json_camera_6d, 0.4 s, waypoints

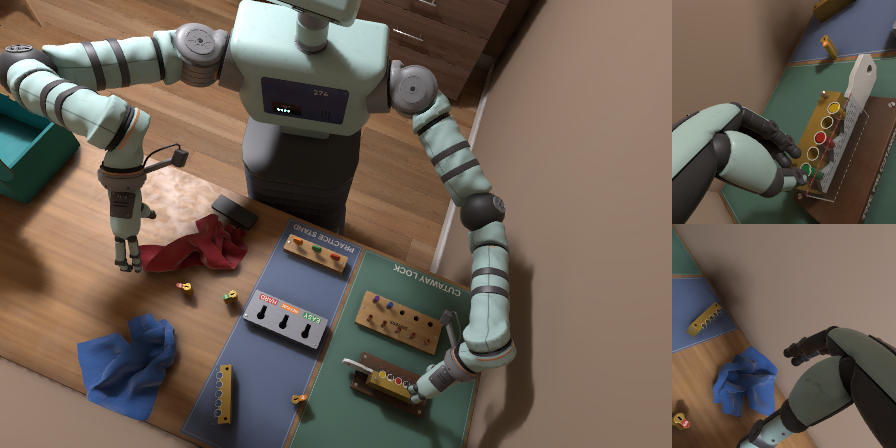R -330 28 702, -12 45 89, -9 88 -46, 81, tips 13 -10 103, 18 89 104, 3 90 105. L 169 333 844, -12 45 88, 73 -56 39, 10, tips 13 -27 105, 20 -49 106, 5 -50 106. Base. Camera 975, 12 -45 -89
{"right": {"position": [-0.330, 0.028, 0.702], "rotation": [0.988, 0.139, 0.068, -0.093, 0.884, -0.458], "gripper": 0.081, "thumb": [0.013, -0.010, 0.103], "index": [0.018, 0.089, 0.104], "middle": [0.003, 0.090, 0.105]}, "left": {"position": [0.169, 0.333, 0.844], "rotation": [-0.672, -0.693, 0.260, 0.730, -0.563, 0.387], "gripper": 0.010, "thumb": [0.013, -0.027, 0.105], "index": [0.020, -0.049, 0.106], "middle": [0.005, -0.050, 0.106]}, "base": [0.000, 0.000, 0.000]}

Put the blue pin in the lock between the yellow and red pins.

{"right": {"position": [-0.330, 0.027, 0.702], "rotation": [0.988, 0.139, 0.068, -0.093, 0.884, -0.459], "gripper": 0.081, "thumb": [0.013, -0.010, 0.103], "index": [0.018, 0.089, 0.104], "middle": [0.003, 0.090, 0.105]}, "left": {"position": [0.144, 0.207, 0.914], "rotation": [-0.887, -0.449, 0.107, 0.445, -0.770, 0.456], "gripper": 0.021, "thumb": [0.012, -0.022, 0.105], "index": [0.020, -0.056, 0.106], "middle": [0.005, -0.056, 0.106]}, "base": [0.000, 0.000, 0.000]}
